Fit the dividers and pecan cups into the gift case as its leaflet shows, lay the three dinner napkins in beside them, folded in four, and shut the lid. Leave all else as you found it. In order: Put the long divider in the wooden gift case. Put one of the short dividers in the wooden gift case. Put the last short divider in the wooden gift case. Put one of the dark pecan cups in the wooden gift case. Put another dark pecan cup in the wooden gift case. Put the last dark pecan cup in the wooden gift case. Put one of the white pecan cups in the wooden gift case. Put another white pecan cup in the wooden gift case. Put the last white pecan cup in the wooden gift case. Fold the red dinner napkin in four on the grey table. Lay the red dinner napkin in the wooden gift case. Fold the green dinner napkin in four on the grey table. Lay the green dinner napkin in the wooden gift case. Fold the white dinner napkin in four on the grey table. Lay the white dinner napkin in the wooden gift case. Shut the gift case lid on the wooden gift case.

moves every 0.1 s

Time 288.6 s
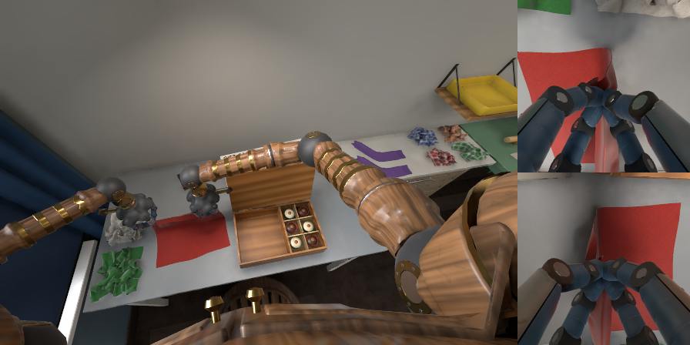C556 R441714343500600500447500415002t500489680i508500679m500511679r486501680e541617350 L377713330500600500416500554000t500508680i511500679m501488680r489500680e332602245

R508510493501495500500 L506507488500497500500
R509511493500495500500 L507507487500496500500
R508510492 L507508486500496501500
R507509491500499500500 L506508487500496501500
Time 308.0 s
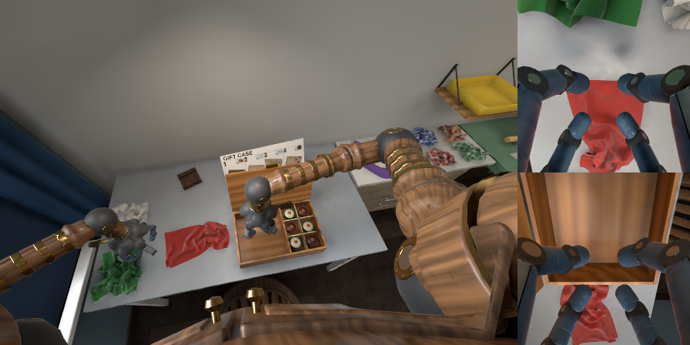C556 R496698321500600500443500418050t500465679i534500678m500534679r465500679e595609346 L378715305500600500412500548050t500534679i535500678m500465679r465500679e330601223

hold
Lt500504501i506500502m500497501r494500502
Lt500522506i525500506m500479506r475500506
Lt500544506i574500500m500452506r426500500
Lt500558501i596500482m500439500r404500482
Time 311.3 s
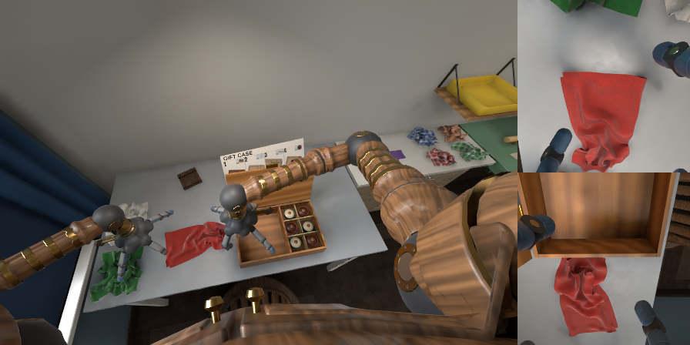C556 R479699316501600500443501418132t500420679i646500658m500571679r354500658e575616349 L382716307500600500410500543133t500580679i646500657m500428679r354500657e331605226

R480500492t500508500m500488500 L502501502500496500500t500492500m500512500
R481501493t500508500m500488500 L502501502501496501500t500492500m500512500
R481501494t500510500m500487500 L501501502501496501500t500490500m500512500
R481501492t500512500m500487500 L501501502500496500500t500488500m500512500
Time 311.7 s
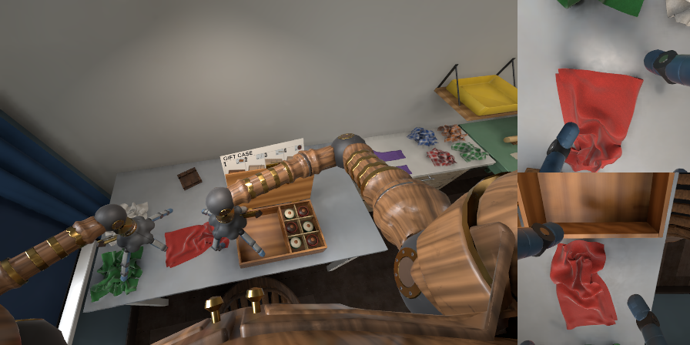C556 R468699313501600500442501418103t500432679i646500658m500555679r354500658e565619349 L382717309500600500407500537104t500568679i646500657m500444679r354500657e332607226

R480501492t500512500m500487500 L502501502500497500500t500488500m500512500
R480501493t500513500m500487500 L502501502500497500500t500488500m500512500
R482501494t500513500m500487500 L502501502500496500500t500488500m500512500
R485501495t500513499m500487499 L502501502500496500500t500488500m500512500
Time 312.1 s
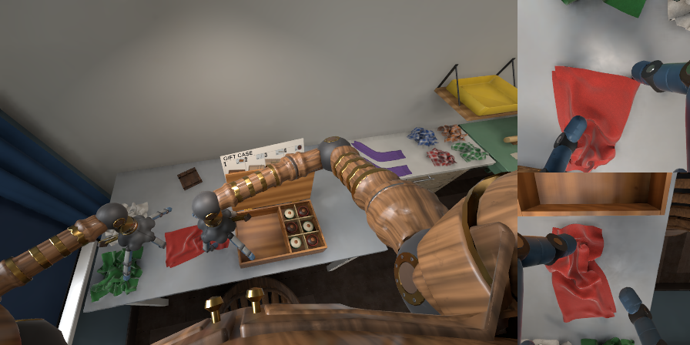C556 R459700310501600500442501418070t500449679i646500658m500539680r354500658e555621349 L383718310500600500405500531073t500552679i646500657m500459679r354500657e333609227

R489502497500503501500t500513499m500487499 L502501503500496500500t500488500m500513500
R492502499500506501500t500513500m500494500 L502500503500496500500t500488500m500512500
R494503502501507501500t500511500m500495500 L502500502500496500500t500488500m500506499
R497503503501507501500t500512500 L501501502500497501500t500488500m500504499
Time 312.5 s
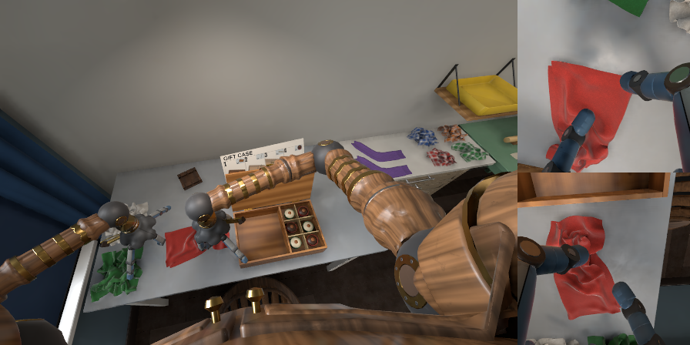C556 R455701310501600500437501423043t500466679i646500658m500528679r354500658e551623347 L383718312501600500403501525044t500536679i646500657m500472679r354500657e334611227

R498503503500507501500t500502499m500494498 L501502502500497501500t500497500m500503499
R498503504500508501500t500507496i495500504m500485493r505500504 L502501502500496500500t500497498i498500502m500510497r502500502
R498504504500508500500t500503500i501500500m501500500r499500500 L502501502501496500500t500498500i501500500m500501500r501500500
R498504504500508500500t500506499i499500501m500495498r501500501 L501501502501496500500t500496501m500498501
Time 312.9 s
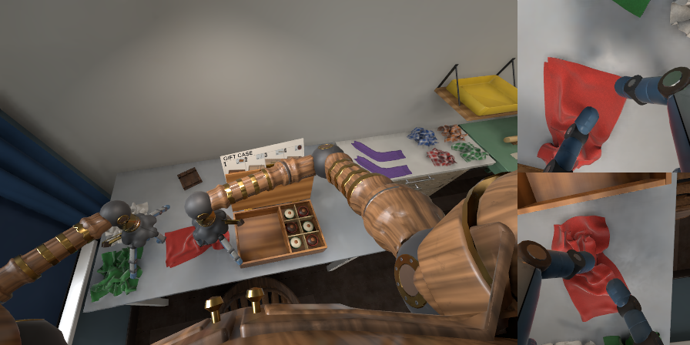C556 R453703312500600500428500431025t500474677i643500660m500518675r357500660e551626345 L383720313500600500402500520031t500530678i646500658m500478677r355500658e335613228

R498503503500508500500t500510496i494500505m500488494r506500505 L501501502500496500500
R499503503501507500500t500499501i502500499m500505502r498500499 L502501502500496500500t500498499i499500500m500503499r497500497
R499504504501507500500t500496503 L502501503500496500500t500498500i501500499m500499501r497500497
R498504504500508501500 L501501503500497500500i503500497r497500497
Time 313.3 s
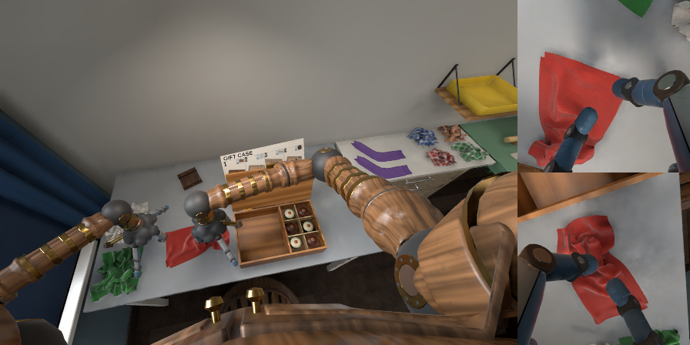C556 R452705314501600500420501440025t500476678i644500659m500521677r356500659e551628344 L383720314500600500401500513030t500526678i643500661m500477678r360500662e336615228

R498503504500508501500m500505502 L501501502500497501500m500498501
R498503504500507500500e498502498 L502501502500496501500m500499500r494500494
R498504503500507500500e497502499 L502501502500496500500e504508500
R498504503501508500500 L502501502500496500500
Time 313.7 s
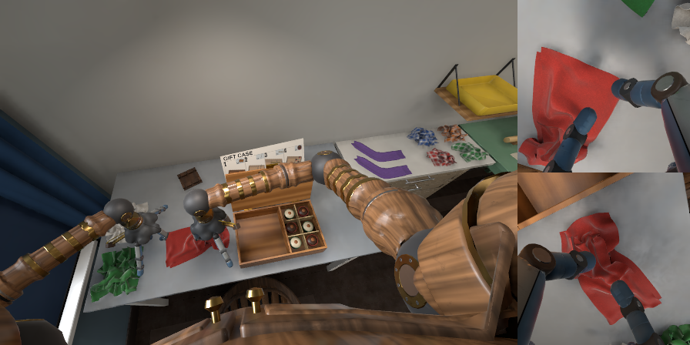C556 R451707316500600500414500448031t500474679i646500658m500525678r354500658e551630342 L384721316500600500400500509031t500526679i643500660m500475679r361500663e338617228

R498503503501508500500 L502501502501496500500
R499503504500508501500 L501500503501497500500
R499504504500508501500 L501501502500497500500
R498503504500507500500 L502501502500496500500
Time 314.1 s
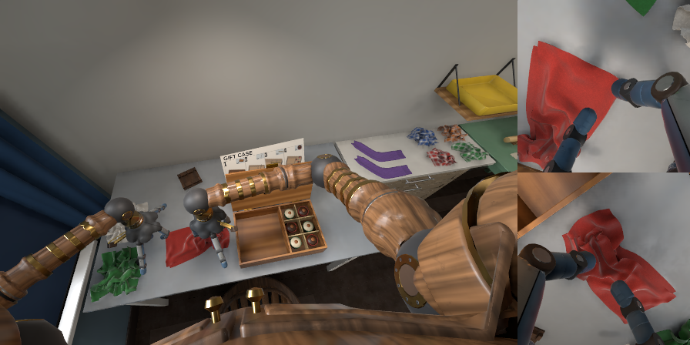C556 R449709319500600500408500461032t500474679i646500658m500525679r354500658e551632340 L384722317500600500400500502031t500526679i643500660m500474679r360500663e339619229

R498503503500507500500 L502501503500496501500
R498504504500508500500 L501501503500496501500
R499504504501508500500 L502501502500496500500
R499503503501507500500 L502501502500496500500
